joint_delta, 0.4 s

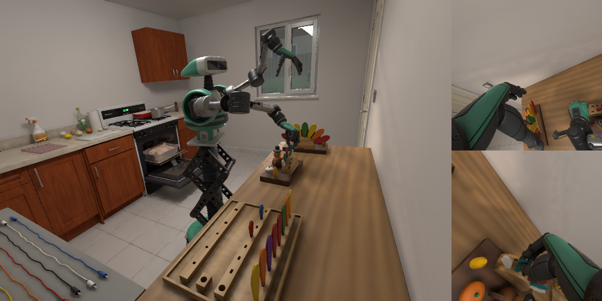R joints 102 35 -110 106 52 -91 87, 511 -164 1018, -4 -32 -95, 95 -30 6, 0, tips 14 38 124, 23 52 126, 4 53 125, -10 43 56, -22 41 51. L joints 114 3 -57 67 62 -112 54, 490 -40 1394, 0 0 -100, -100 0 0, 96, tips 15 12 123, 21 -106 124, 4 -106 125, -13 -107 122, -28 -104 102. Torso joints 335. Base. Camera 452 -1299 1402, -25 91 -33, 97 24 -8

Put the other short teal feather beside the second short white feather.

R492506494503489507504499t502525490i497485494m501488494r500500500l501500501 L500500500499500500500500 B500500500
